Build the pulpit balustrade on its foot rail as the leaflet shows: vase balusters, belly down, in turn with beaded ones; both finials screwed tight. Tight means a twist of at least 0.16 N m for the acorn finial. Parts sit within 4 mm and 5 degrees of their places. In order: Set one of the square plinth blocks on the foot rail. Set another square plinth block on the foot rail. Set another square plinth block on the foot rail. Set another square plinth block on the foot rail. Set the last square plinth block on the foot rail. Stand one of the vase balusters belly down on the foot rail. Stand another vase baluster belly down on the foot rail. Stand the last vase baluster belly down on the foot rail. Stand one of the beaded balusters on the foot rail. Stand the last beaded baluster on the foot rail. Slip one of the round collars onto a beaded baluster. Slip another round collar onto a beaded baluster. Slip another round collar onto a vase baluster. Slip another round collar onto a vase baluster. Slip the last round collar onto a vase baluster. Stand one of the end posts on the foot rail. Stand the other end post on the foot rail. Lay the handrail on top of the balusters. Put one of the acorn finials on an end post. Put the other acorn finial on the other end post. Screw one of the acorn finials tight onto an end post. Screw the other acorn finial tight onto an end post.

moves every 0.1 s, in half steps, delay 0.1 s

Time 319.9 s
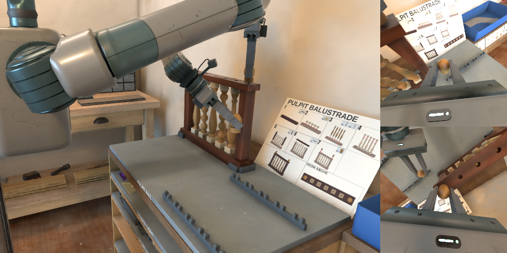C519 R551539503500600501526499597036e524488423 L539574479575566502504499400036e457505552

L402432580500478503500e437442554
L407432586500478503500e432444555
L415434596500476503500e425448559
L424434604502476501500e418454561
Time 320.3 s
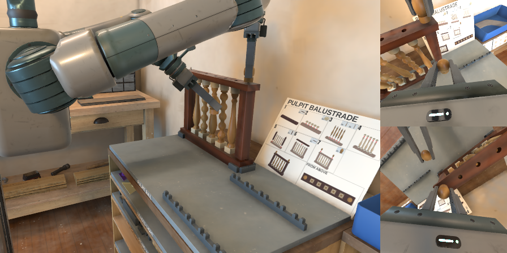C519 R551539503500600501526499597036e523488423 L523562492574567512516499401036e447494561

L436438611502474501500e414462563
L448440619500474500500e405468564
L460444626500474500500e404476562
L470446630500476500500e402486561
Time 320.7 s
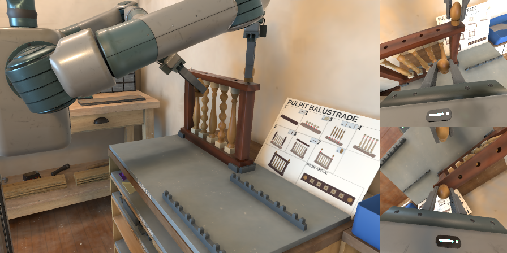C519 R551539503501600501526499597036e524488423 L511551511571567522530500405036e432487572

L479450632502476501500e408494555
L486452633502476501500e413500549
L490454634502476501500e420506544
L493454634500476500500e425506538
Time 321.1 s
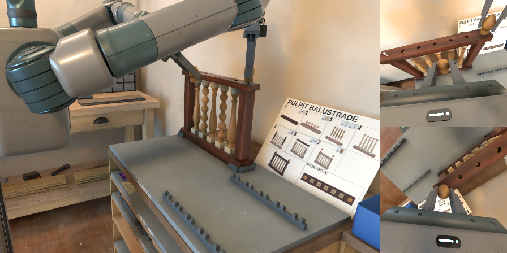C519 R551539503501600501526499597036e524488423 L506543533567567532543500410036e415485581

L493454634500476500500e432508533
L493454634500476500500e437506527
L491454633501478498500e444508523
L491454633501478498500e450508518
